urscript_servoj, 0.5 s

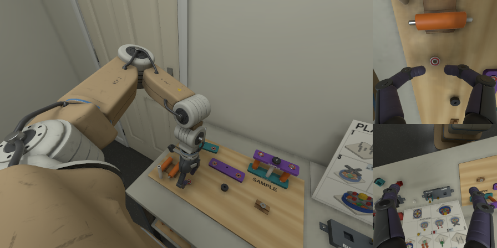R joints 145 28 -111 108 -83 46 74, 337 -231 308, 0 0 -100, 0 100 0, 126, tips 0 -74 146, 0 74 147. L joints 105 44 -119 131 -69 -6 8, 290 286 38, 0 0 -100, 97 26 0, 30, tips 0 23 130, 0 -23 131. Torso joints 467. Base. Head 48 39. Camera 81 65 548, 52 58 -63, 75 -67 0
servoj([2.5304, 0.4966, -1.9313, 1.8874, -1.4557, 0.7965, 1.2855]) # right
rq_move(0) # right
set_thumb([0.000, -0.074, 0.146]) # right
set_index([0.000, 0.074, 0.147]) # right
servoj([1.8315, 0.7715, -2.0799, 2.2788, -1.2026, -0.0973, 0.1408]) # left
rq_move(194) # left
set_thumb([0.000, 0.023, 0.130]) # left
set_index([0.000, -0.023, 0.131]) # left
set_torso([0.467])
set_base([0.000, 0.000, 0.0000])
set_head([0.8413, 0.6732])

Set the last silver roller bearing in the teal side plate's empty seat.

servoj([1.7449, 0.7638, -2.1022, 2.2229, -1.1628, -0.1727, 0.0971]) # left
rq_move(193) # left
set_thumb([0.000, 0.024, 0.130]) # left
set_index([0.000, -0.024, 0.131]) # left
set_base([0.000, 0.000, 0.0002])
